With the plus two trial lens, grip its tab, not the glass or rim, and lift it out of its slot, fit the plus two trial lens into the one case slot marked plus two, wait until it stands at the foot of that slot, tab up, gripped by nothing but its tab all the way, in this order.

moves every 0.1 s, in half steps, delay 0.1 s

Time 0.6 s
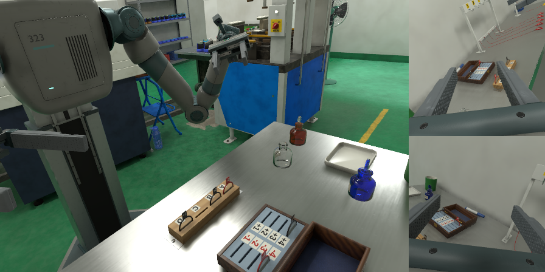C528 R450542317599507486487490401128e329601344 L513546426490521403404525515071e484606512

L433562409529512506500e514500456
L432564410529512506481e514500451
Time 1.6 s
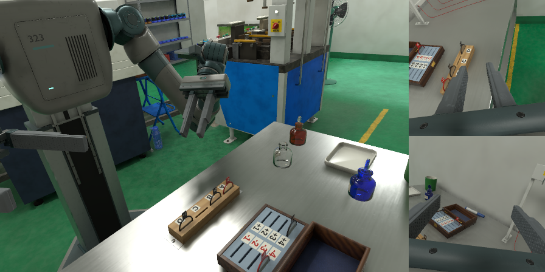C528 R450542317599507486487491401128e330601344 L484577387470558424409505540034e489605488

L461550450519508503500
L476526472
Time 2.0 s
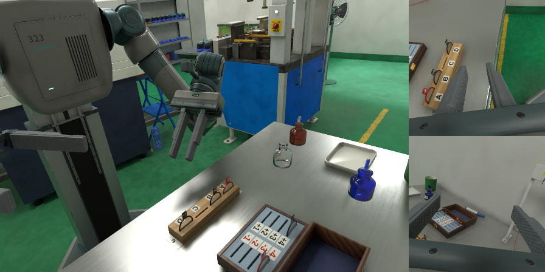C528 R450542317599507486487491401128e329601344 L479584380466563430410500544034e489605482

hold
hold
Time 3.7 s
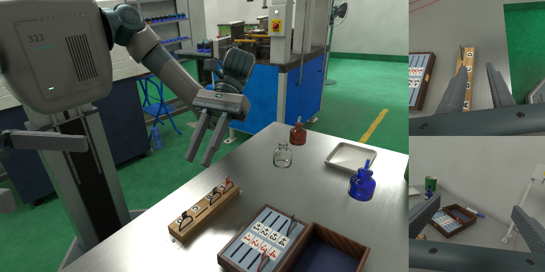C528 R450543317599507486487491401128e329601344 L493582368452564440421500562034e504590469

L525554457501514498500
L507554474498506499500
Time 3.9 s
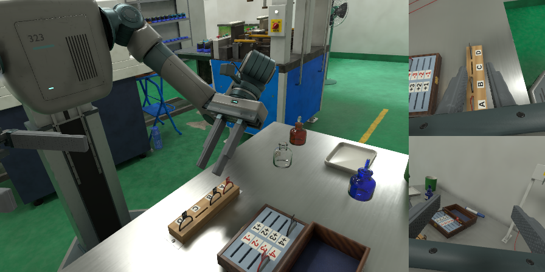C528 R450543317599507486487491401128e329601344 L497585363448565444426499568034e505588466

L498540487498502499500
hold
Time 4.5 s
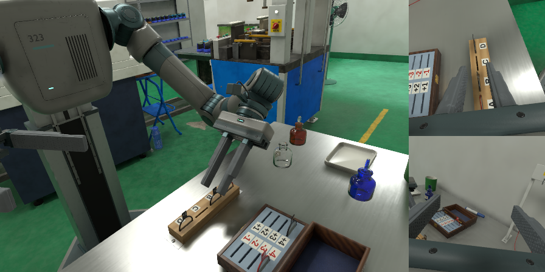C528 R450542317599507486487491401128e329601344 L497592360447564445428500569034e504590466

L499498502500500500466
hold
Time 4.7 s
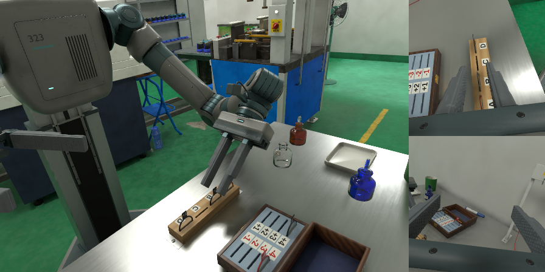C528 R450542317599507486487491401128e329601344 L497592360447564445428500569032e504590466

hold
hold
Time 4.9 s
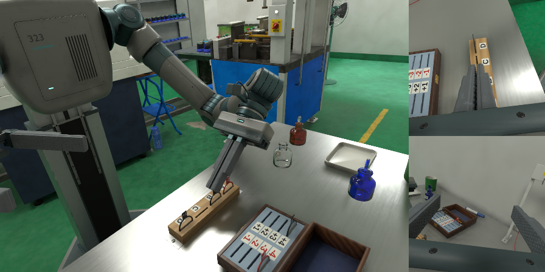C528 R450542317599507486487491401128e329601344 L497592360447564445428500569000e504590466

L499496502
L499488502
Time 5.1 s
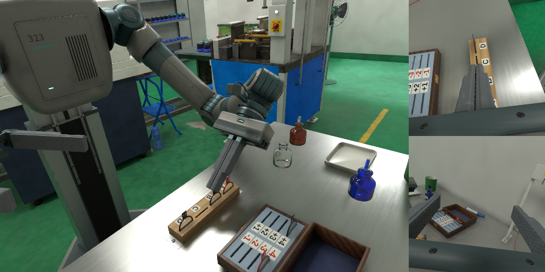C528 R450542317599507486487491401128e329601344 L497592360447564445428500569000e504590466

L499478502
L501462503
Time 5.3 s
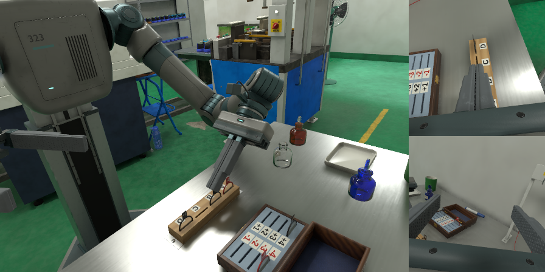C528 R450542317599507486487491401128e329601344 L497591360447564445428500569000e504589466

L504452500e512482481
L522446489e519470467
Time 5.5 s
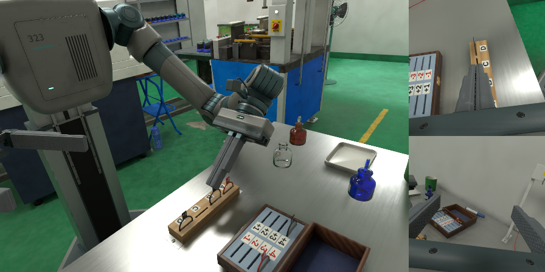C528 R450542317599507486487491401128e329601344 L497588360447565445428500569000e506588464

L543448473e525456457
L570460457e531442449
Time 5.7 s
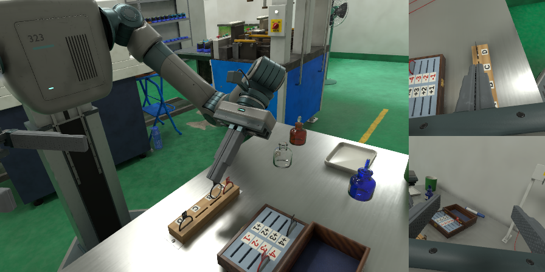C528 R450542317599507486487491401128e329601344 L499583359447565445428500569000e508584461

L586474448e531436444
L594490445e528434442
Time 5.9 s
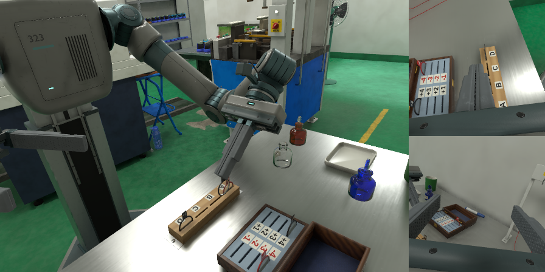C528 R450542317599507486487490401128e329601344 L506580354447564445428500569000e510579456

L595502443
L584518451499498497500
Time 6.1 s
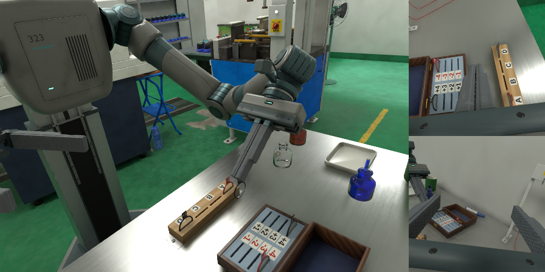C528 R450543317599507486487491401128e329601344 L514580349446564445428499569000e513573451

L568532461
L543538477
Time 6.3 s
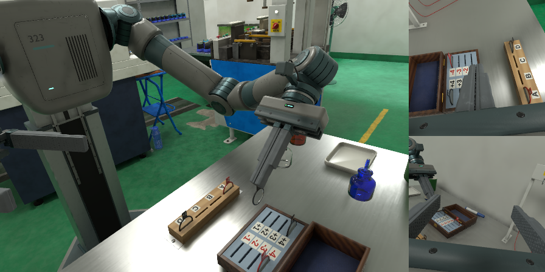C528 R450543317599507486487491401128e329601344 L522581344446564445428499570000e514568447

L522532489
L505520498
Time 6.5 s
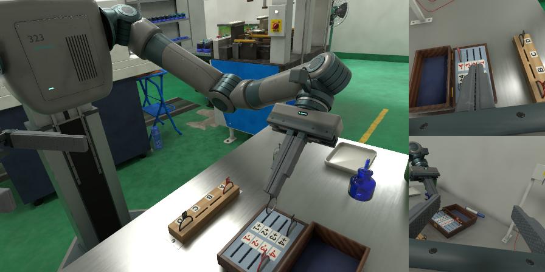C528 R450543317599507486487491401128e329601344 L525585342447564445428499569000e514567446

hold
L499502502
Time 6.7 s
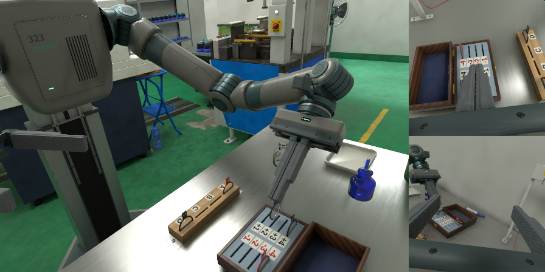C528 R450542317599507486487491401128e329601344 L526587342447564445428500569000e514567446

hold
hold
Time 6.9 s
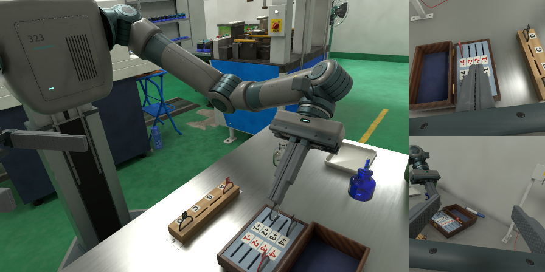C528 R450542317599507486487491401128e329601344 L526587342448565445427500569000e514567446

L499502502
L498508504
L498512504
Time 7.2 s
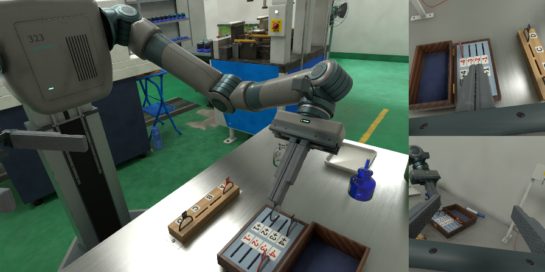C528 R450542317599507486487491401128e329601344 L526587342448565445427500569000e514568446

L498514504
L499516502
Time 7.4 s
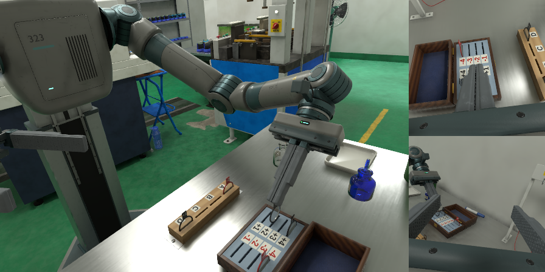C528 R450542317599507486487491401128e329601344 L526589342448565445427500569000e514568446

L499518502
L499518502
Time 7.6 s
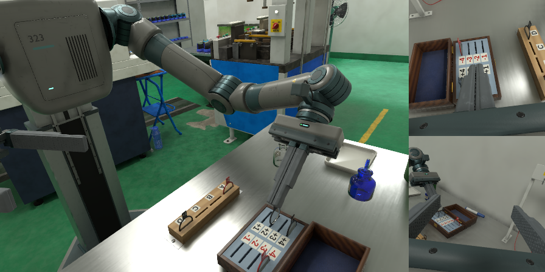C528 R450542317599507486487491401128e329601344 L526590342448565445427500569000e513569447

L499514502
hold
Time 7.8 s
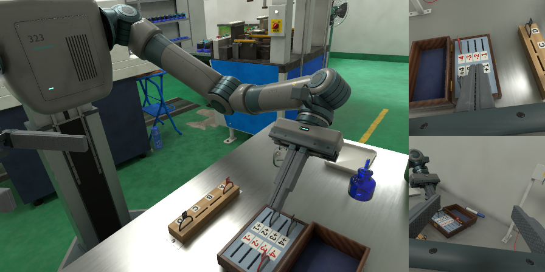C528 R450542317599507486487491401128e329601344 L526592342448565445427500569000e513569447

hold
L499500502500500500520
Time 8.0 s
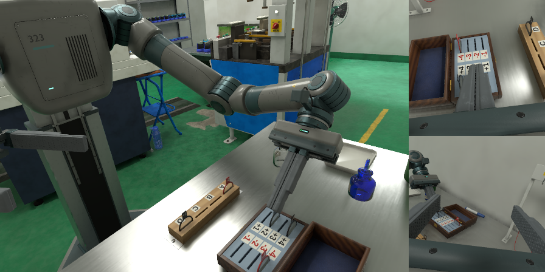C528 R450542317599507486487490401128e329601344 L526592342448564444427500569000e513569447

hold
L499498502
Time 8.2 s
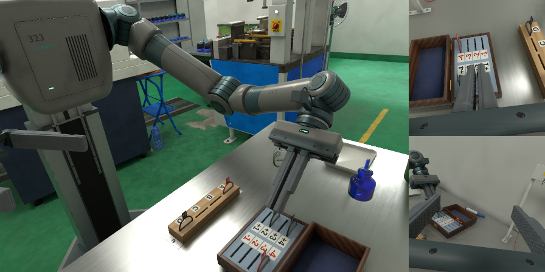C528 R450542317599507486487491401128e329601344 L526593342447565445427500569020e513569447

hold
L500494504
